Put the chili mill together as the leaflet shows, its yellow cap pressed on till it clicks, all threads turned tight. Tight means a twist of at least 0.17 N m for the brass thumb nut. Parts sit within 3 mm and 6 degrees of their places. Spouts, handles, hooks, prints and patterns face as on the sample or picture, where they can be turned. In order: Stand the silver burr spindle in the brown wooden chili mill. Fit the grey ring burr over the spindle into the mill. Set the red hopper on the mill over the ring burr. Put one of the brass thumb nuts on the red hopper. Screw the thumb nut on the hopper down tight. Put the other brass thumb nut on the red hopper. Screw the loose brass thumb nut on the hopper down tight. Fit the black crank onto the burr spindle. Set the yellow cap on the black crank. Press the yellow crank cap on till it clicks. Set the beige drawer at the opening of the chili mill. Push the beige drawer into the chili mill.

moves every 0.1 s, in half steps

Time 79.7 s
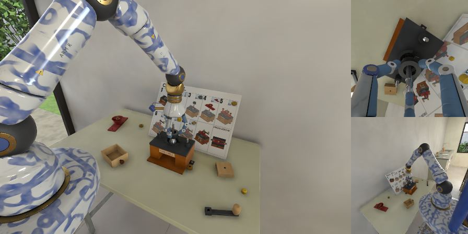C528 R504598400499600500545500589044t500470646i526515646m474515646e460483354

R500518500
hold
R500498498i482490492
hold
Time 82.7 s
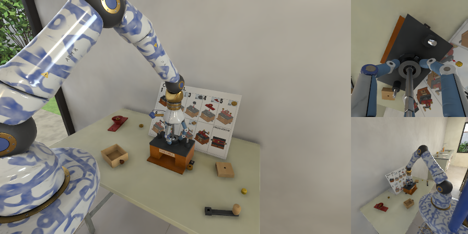C528 R504604399499600500543501590050t500467646i528517646m471516646e462486356

Rt500495500i504502500m496502500
hold
Rm498501500
R500490500t500495500i504502500m496503500
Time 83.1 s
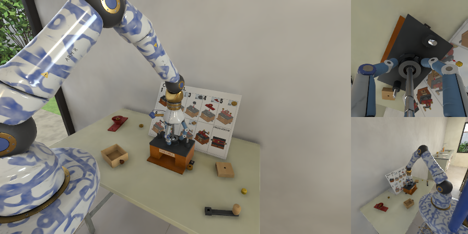C528 R504604399499600500543501590058t500463646i532519646m468518646e462486356

R500470500t500490500i509505500m491505500
R500450500t500486500i513507500m488507500
R500436500
R500428500
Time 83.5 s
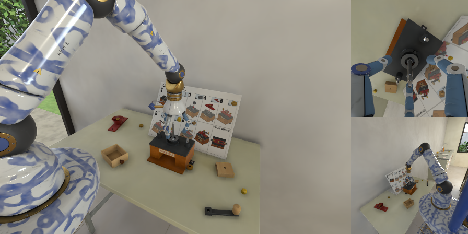C528 R504592399499600500543500590085t500449647i544525646m457525646e459481353

R500426500m497502500
R496426503500502500500
R491428507500504500500
R473446519502508500500
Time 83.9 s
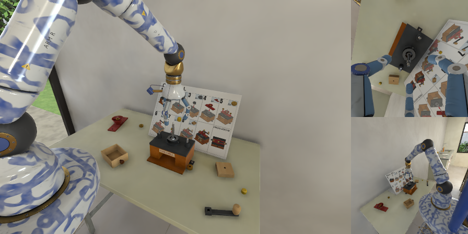C528 R502576400500600500545500589088t500448647i545526646m455526646e453475348

R449474540506514501500
R428500555512520502500
R420520560518524502500
R414532562522528503500
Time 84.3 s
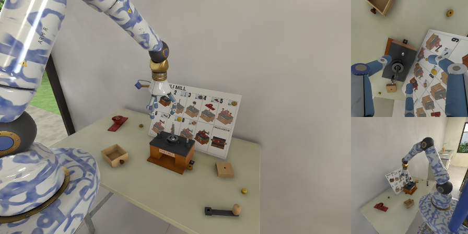C528 R486577413499599510559492580088t500448647i545526646m455526646e447473349

R414536562526530503500
R413538564528532506500
R413538564527532509500
R413538564527534511500
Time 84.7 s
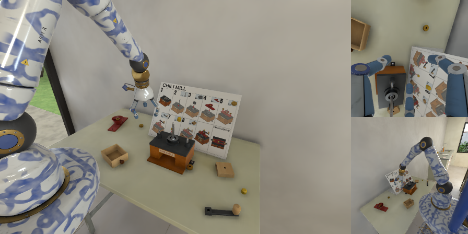C528 R467586427499596529577482561088t500448647i545526646m455526646e441472352

R414538562527534511500
R416536562523532511500
R415536564517532512500
R413538566512532516500
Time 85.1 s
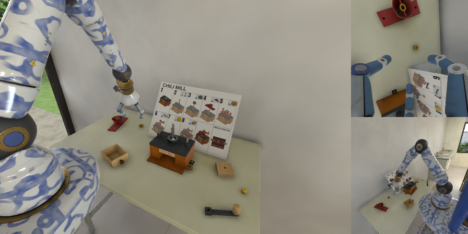C528 R448594441500591542591483537088t500448647i545526646m455526646e436475360

R415538566508530515500
R415538566504528513500
R415536566502526512500
R415534566500524512500
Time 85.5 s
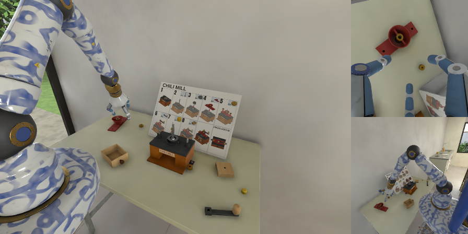C528 R429602455500590544598492516088t500448647i545526646m455526646e424483373

R422532563501520508500
R433528552501514506500
R451520536501508504500
R473512521502504502500
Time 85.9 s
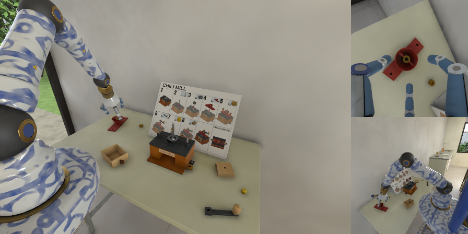C528 R416607465500590544600497507088t500448647i545526646m455526646e410492381

hold
hold
hold
hold
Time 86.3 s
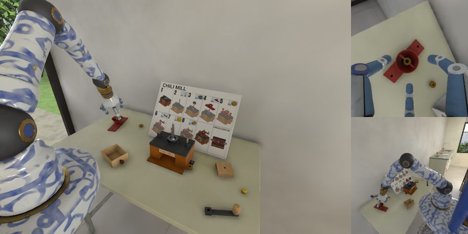C528 R416608466500590544600497507088t500448647i545526646m455526646e409493381

R500512512482502502500
R499522522462502501500
R496528528450500500500
R501530526444500499500t500502500i498499500m502499500
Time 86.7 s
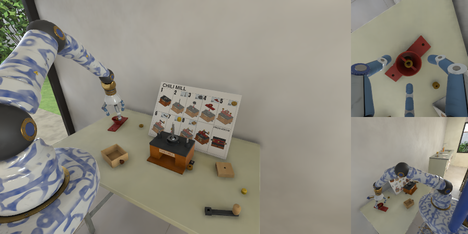C528 R415613469499599516600500507088t500448647i545526646m455526646e403505389

R502540514458502499500t500507500i493496500m506496500
R499550506478502499500t500512500i489494500m511494500
R498548502492500501500t500512500i489494500m510494500
R500540500t500512500i490494500m510494500
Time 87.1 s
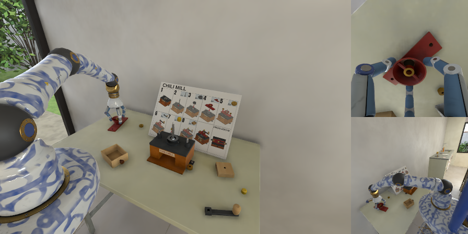C528 R415623470500600499600500506064t500460647i535520646m465520646e405525397

R502526500t500512500i490494500m510494500
R500508500t500512500i490494500m510494500
Rt500499500i490495500m510494500
Rt500501499i498499499m502499499
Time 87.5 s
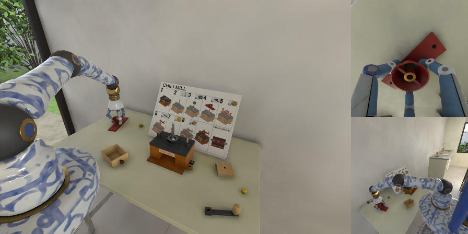C528 R415626470500600500600500506046t500468647i526515647m473515647e406527397

Rt500506497i493496496m508496496
Rt500514495i488493494m513493494
Ri487493494m513493494
hold
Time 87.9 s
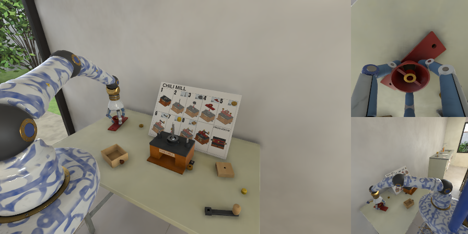C528 R415626470500600500600500506042t500471645i525514645m474515645e406527397

Rm512492495
Ri488493495
hold
hold
R500480500500502500500
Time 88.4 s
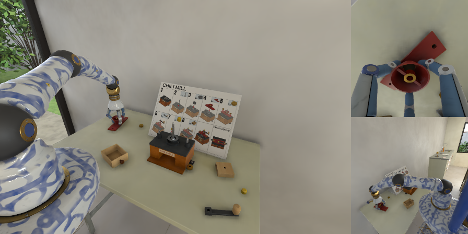C528 R415626470500600500600500506042t500471645i525514645m474514645e406527397

R502458498500504500500
R511434489500512500500
R523416481500522500500
R539412467500530500500
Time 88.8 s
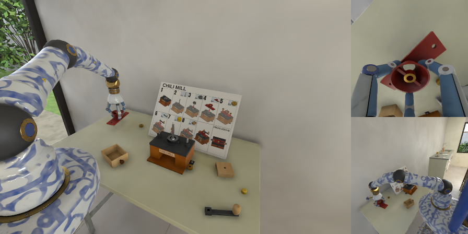C528 R418613468500600500600500497042t500471645i525514645m474514645e405517394

R554420454498536500500
R565430446498540500500
R572442441498544500500
R578450437498548500500
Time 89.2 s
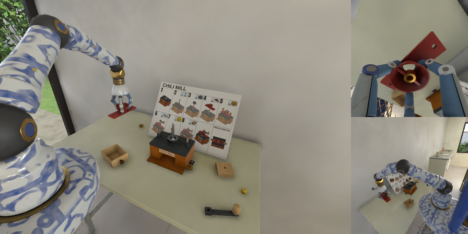C528 R431597457500600500595500468042t500471645i525514645m474514645e408500387

R581458436498548500500
R581464434498550500500
R581466432496552499500
R583468432496554499500
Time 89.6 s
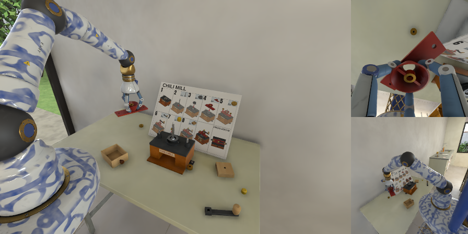C528 R449589443499600499576500435042t500471645i525514645m474514645e413490380

R583468434498554498500
R581468434498552498500
R581466432496552498500
R581466434496552499500t500509497i488492495
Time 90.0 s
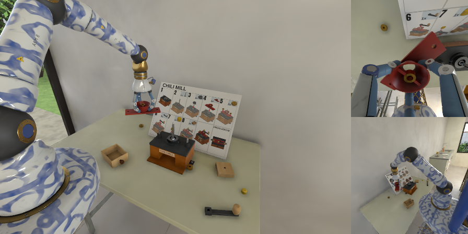C528 R467582429500600498544499410042t500471645i525514645m474514645e417485375

R581468436498550500500e522490489
R579468433498546498500
R579468433498544498500
R581468434498542498500
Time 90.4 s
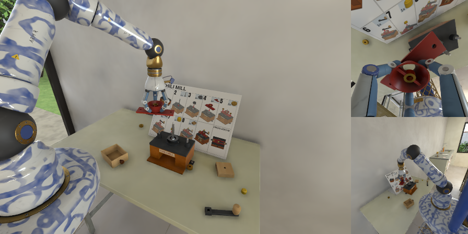C528 R485575414499600498509498400042t500471645i525514645m474514645e423482372

R581474436498538498500
R574490441498532498500
R565510448498524498500
R543534465498516500500
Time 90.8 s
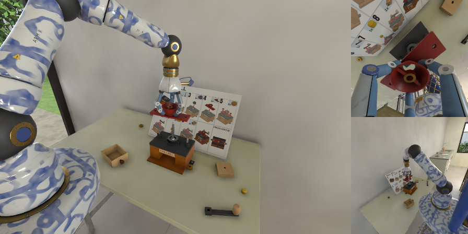C528 R501573401500600497485497401042t500471645i525514645m474514645e431483372

R520552484500510500500
R507552495500506498500
R500540500
R498520500
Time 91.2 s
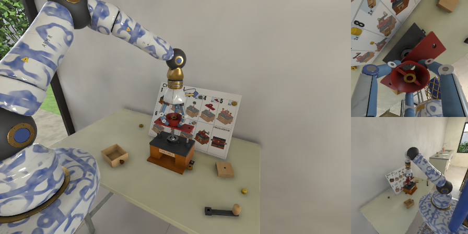C528 R504584399500600497479497402042t500471645i525514645m474514645e435487375

hold
hold
hold
R498500502498498502500
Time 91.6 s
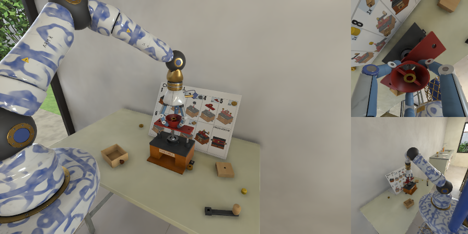C528 R504584399500600497479497402042t500471645i525514645m474514645e435487375

R496502501
R498506502
R500508500
R500510500
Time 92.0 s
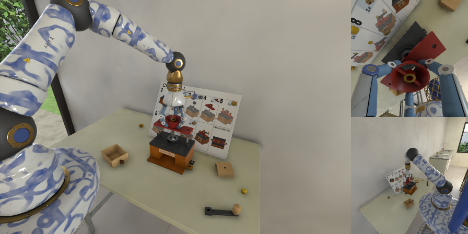C528 R504586400499600496480496402042t500471645i525514645m474514645e435488376

R500510500
R500508500
R500508498
R500510498
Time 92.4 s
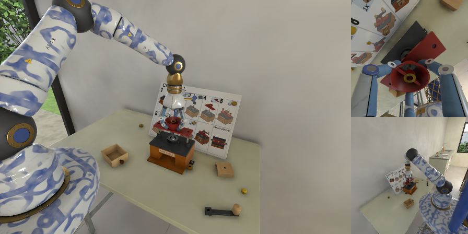C528 R504588400499600496480496402042t500471645i525514645m474514645e436489377

R500510500
R500508500i489491495
R500508500
R500508500
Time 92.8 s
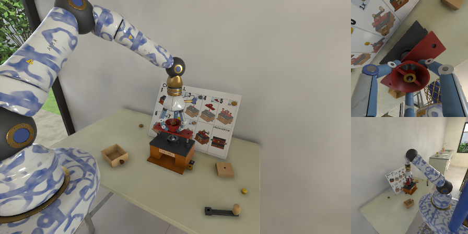C528 R504590400499600496480496402042t500471645i526514645m475514645e436490377

R500508500
R500508500
R498508500
R498508500
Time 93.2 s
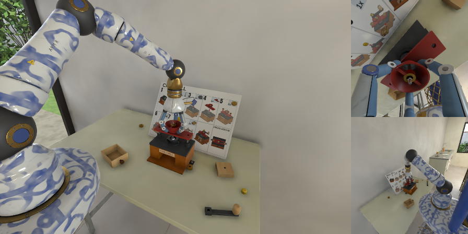C528 R504592400499600496480496402042t500471645i526513645m475514645e437491378

R500508500
R500508498
R500508500
R500508500
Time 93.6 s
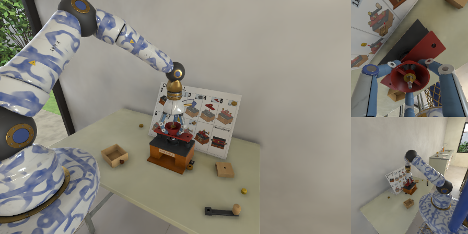C528 R504595400499600496480496402042t500471645i526513645m475514645e437492378

R500508500
R500508500
R500508500
R500508500
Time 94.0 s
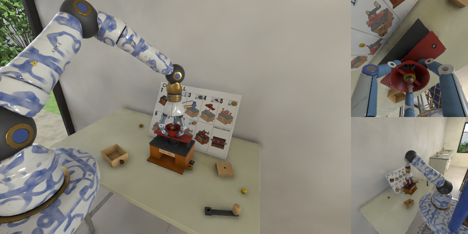C528 R504597400499600496480496402042t500471645i526513645m475514645e438493379

R500508500
R498508500i488493495m511492495
R498508500
R500508500
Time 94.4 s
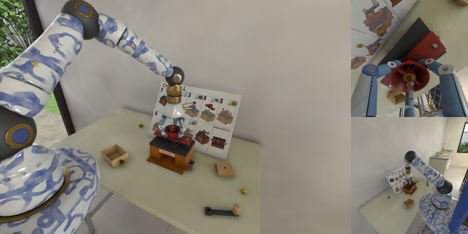C528 R503599400499600496480496402042t500471645i526513645m474514645e438493380

R500508500
R500508500
R500508500
R500500500
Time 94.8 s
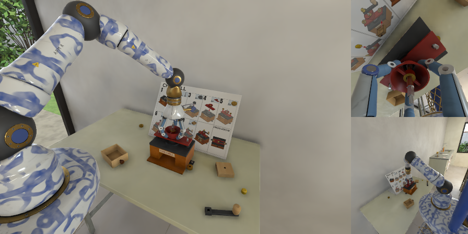C528 R503600400499600496480496402042t500471645i525513645m474513645e438494380

R500498500
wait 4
Ri489493496
Rt500505499i495497499m505497499
Rt500499500i500500501m500500501
R500496500i501500500m499500500
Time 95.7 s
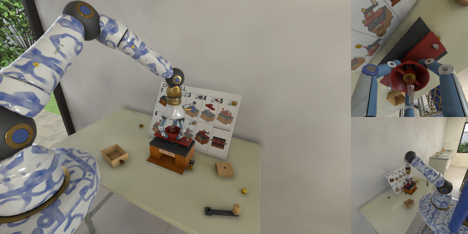C528 R503600400499600496480496402044t500470646i526514645m474514645e438494380

R500494500t500498500i501501500m499501500
R500494500t500498500i501501499m498501499
R500494500t500500499i499500499m500500499
Rt500495500i505503500m496503500
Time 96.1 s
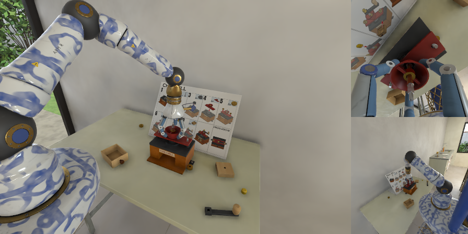C528 R503599400499600496480496402049t500467646i528515645m471515645e438493380

Rt500487500i512507500m489507500
Rt500482501i518511501m482511501
Rt500488501i512508501m488507501
Ri505504501m495504501
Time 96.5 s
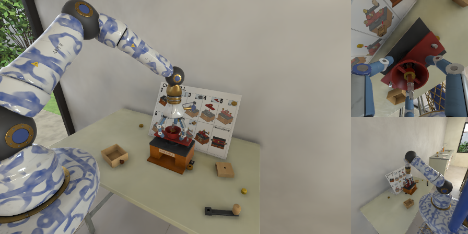C528 R503599400499600496480496402082t500451646i543524646m457524646e438493380

hold
Rm501500500
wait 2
R500480500
R500458500
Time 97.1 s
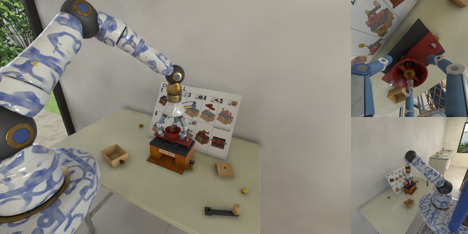C528 R504596400499600496480496402083t500450647i543525647m457525646e438493379

R498440500
R500430498t500503500i498499500m502499500
R502428496500500502500t500505500i496498500m504497500
R507432491499502504500t500505500m504497500
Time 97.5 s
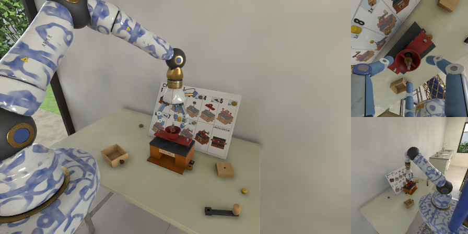C528 R504579399498600496480496402076t500455647i540523647m460523646e435485373

R524456473499504506500t500505500i496498500m504497500
R543488451499504510500t500501500i499499500m501500500
R555520434500506516500t500505499i494496499m506497499
R564544425499510520500t500502500i498499500m502499500
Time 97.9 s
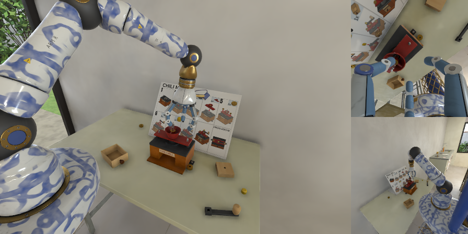C528 R513580388489599496476494403068t500458646i537521646m464521646e444487371

R562562427500512518500t500504499i495497499m505497499
R555576434500512516500t500499500i500500501m499500500
R541590447499510510500i501500500
R531600460498508502500i501501500m498501501
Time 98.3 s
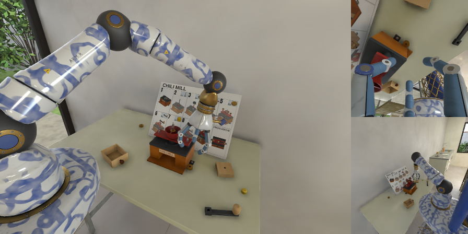C528 R524598375478598496469490405067t500458646i536521647m464520646e463499371

R519594476498506498500
R509582489500506498500
R502564496
R500544498
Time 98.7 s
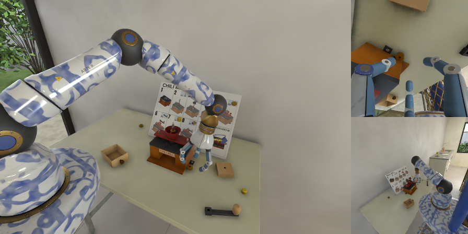C528 R526615372478598497466490406068t500458646i536521646m463521647e470509372

R498522500e501516510
Re497506508
R500500502
hold
R500502502
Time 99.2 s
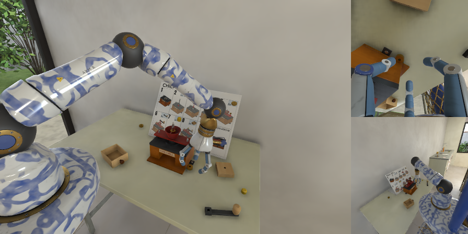C528 R526617372479598497466490406068t500458646i536521646m463521647e470511373

R495512505
R493526511
R491534511498500500500
R491532509
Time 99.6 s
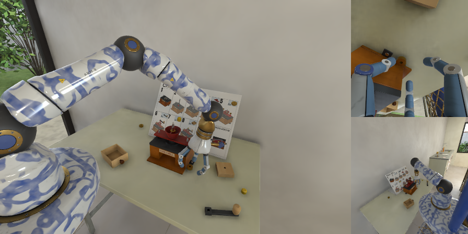C528 R524621374479598496466489407068t500458646i536521646m463521647e470514375

R493526505
R496518501
R497512496
R495506491t500502500i498499500m502499500
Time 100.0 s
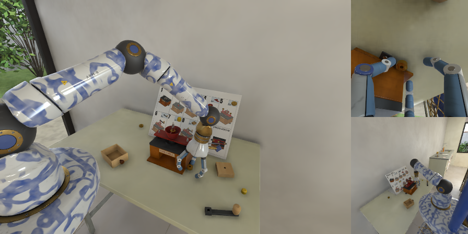C528 R523626375479598496466489407068t500458646i536521646m463521647e470516376

R493502489500500498500t500503500i496498499m504498499
R493502489t500502500i499499500m502499500
R493500489500502498500i499499500m502499500
R492500487501504496500t500504499i495497499m506497499
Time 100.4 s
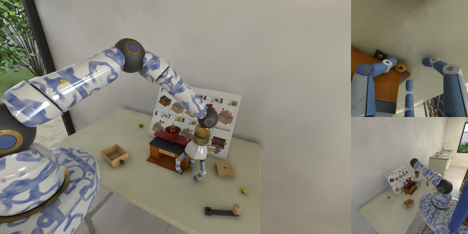C528 R522627372480598497465490407063t500460646i534520646m466519646e470515375

R489500489501504494500t500504500i496498500m504498500
R489500489501506494500t500504500m504498500
R489500489501508494500t500503501i497498501m502499501
R489502489501508492500t500504501i497498501m504498501
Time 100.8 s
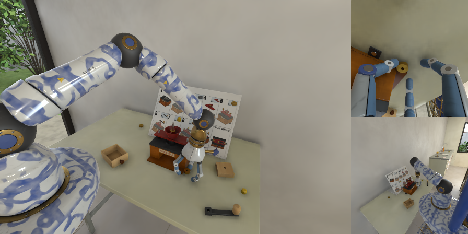C528 R520627370485599498461492408053t500465646i530518646m470517646e468511375

R489502489501508490500t500504500i496498500
R489502489502508488500t500505500i496497500m505497500
R491500489500508488500t500502499i499499499m502499499
R491500491500506488500t500505499i494497499m506496498
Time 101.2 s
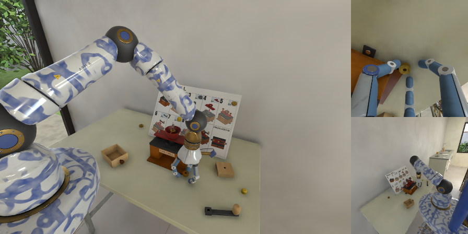C528 R518627367493600500454496411044t500470646i526515646m475515647e465507375

R493502493499506490500t500502500i498499500m502499500
R493502493499508490500t500504501i497498501m502499501
R497500496t500501500i499500500m501500500
Rt500505499i494496498m507496498
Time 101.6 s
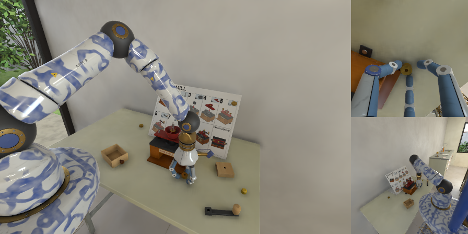C528 R517628366500600500450500413037t500473647i523513647m477513647e462505375

Rt500502499i498499499m502499499
R500500500t500504499i495497499m505497499
Rt500499501i502501501m497502501
hold
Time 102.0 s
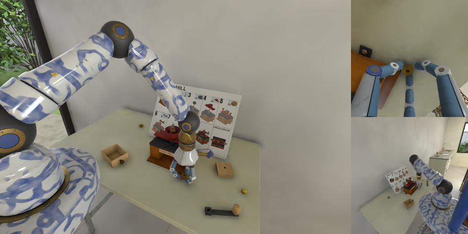C528 R517628366500600500450500413030t500476646i520511646m481511646e462505375

Rt500500501i501500501m499501501
R499500504t500502500i498499500m502498500
R499500506t500505498i493496498m507495498
R499500504t500504500i497499500m502498500
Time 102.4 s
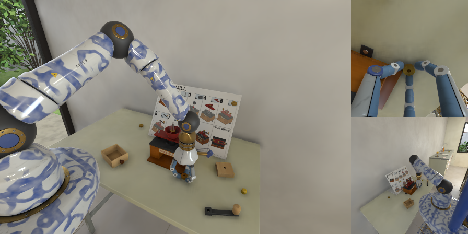C528 R517628367500600500450500413025t500478646i517510645m483509646e462505376

Rt500504501i497499501m503498501
Rt500498501i501501501m499501501
Rt500501498i497498498m504498498
Rt500505497i493495496m508496496
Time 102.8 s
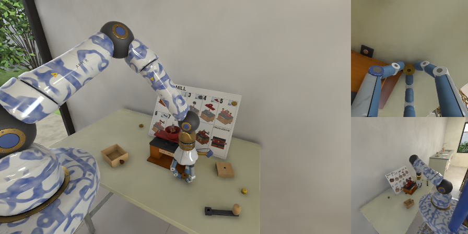C528 R517628367500600500450500413023t500479646i516510646m484509646e462505376

Rt500507497i491494495m510495495
Ri492495496m508495496
Rt500507497i492495496m508495496
hold
hold
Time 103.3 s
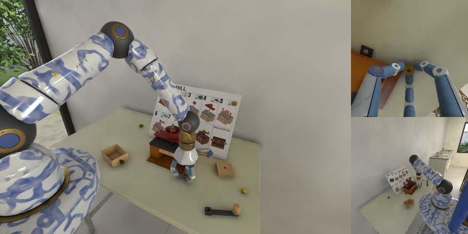C528 R517628367500600500450500413021t500480645i515509645m485508645e462505376

R504484502
R507464505500496500500
R517444508500486500500
R529428510500474500500
